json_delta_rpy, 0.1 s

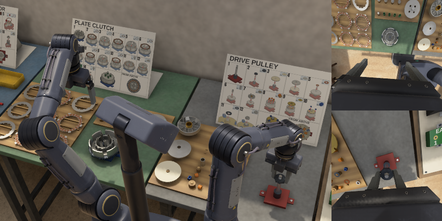R 389 -328 124, 0 0 -100, -20 -98 0, 38. L 323 391 357, 0 0 -100, 0 -100 0, 110. Base. Camera -654 -397 1432, 65 30 -70, 37 -93 -6

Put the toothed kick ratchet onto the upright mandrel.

{"right": {"position": {"x": -0.3, "y": -0.2, "z": -13.0}, "grip": 0.00}}
